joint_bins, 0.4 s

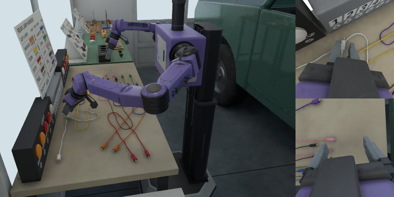R joints 106 110 82 136 -73 -91 53, 400 -410 121, 42 0 -91, 0 -100 0, 94. L joints 72 53 102 100 -91 -63 29, 609 165 45, 47 -35 -81, -60 -80 0, 24. Torso joints 716. Base. Camera 423 1214 626, -16 -87 -46, -98 18 0

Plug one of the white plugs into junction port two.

129 128 130 128 131 125 129 255 123 127 127 127 123 133 126 64 125 128 128 128
